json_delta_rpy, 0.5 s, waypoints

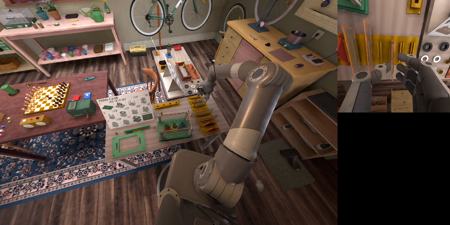R 716 63 169, 7 4 -100, 86 51 9, 13, tips 0 -19 176, 30 17 178, 0 17 178, -30 17 178. Base. Head 16 58. Camera 5 176 946, 50 15 -85, 28 -96 0

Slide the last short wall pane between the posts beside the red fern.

{"arm": {"position": {"x": -0.1, "y": -1.1, "z": -32.2}, "rotation": {"roll": 0.0, "pitch": -0.1, "yaw": 0.0}, "grip": 0.03, "thumb": {"thumb_x": 0.0, "thumb_y": 5.0, "thumb_z": 0.0}, "index": {"index_x": 0.0, "index_y": -5.0, "index_z": 0.0}, "middle": {"middle_x": 0.0, "middle_y": -4.0, "middle_z": 0.0}, "ring": {"ring_x": 0.0, "ring_y": -6.0, "ring_z": 0.0}}, "head": {"pan": -0.1, "tilt": 0.0}}
